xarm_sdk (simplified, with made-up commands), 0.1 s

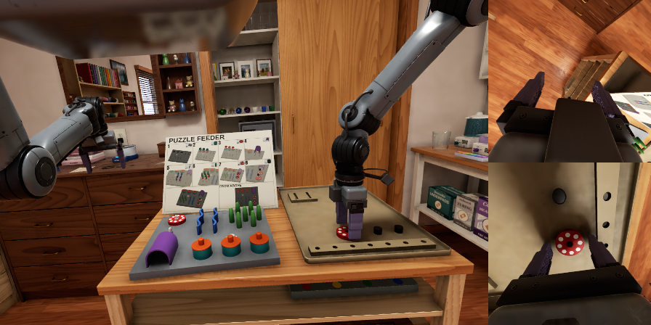R 249 -402 30, 0 0 -100, -100 9 0, 70. L 543 326 193, 28 8 -96, 30 -95 1, 94. Base. Camera -300 -103 361, 97 -6 -23, -8 -99 -8
right.set_servo_cartesian([249.2, -401.6, 29.8, -179.8, 0.2, -95.1])
right.set_gripper_position(631)
left.set_servo_cartesian([542.5, 325.8, 193.4, 179.7, -17.2, 17.4])
left.set_gripper_position(850)
base.move(0.0, 0.0, 0.0)

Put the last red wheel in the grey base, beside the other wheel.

right.set_servo_cartesian([249.6, -400.7, 20.7, -179.8, 0.2, -95.1])
left.set_servo_cartesian([542.4, 326.1, 193.5, 179.7, -17.2, 17.4])
base.move(0.1, 0.1, 0.0)
